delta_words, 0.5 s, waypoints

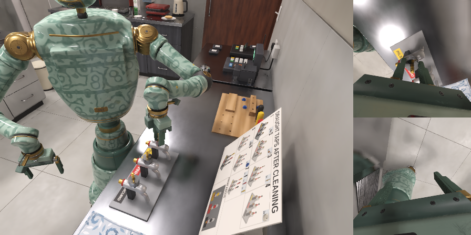R -539 738 547, 0 100 0, -97 0 -24, 110. L -53 537 559, 0 100 1, 51 1 -86, 32. Base. Camera 1561, 1 61 79, 100 -2 0

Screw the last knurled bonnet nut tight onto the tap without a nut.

R right 0 L up 1 cw 25 tipleft 1 close 10 B500500500
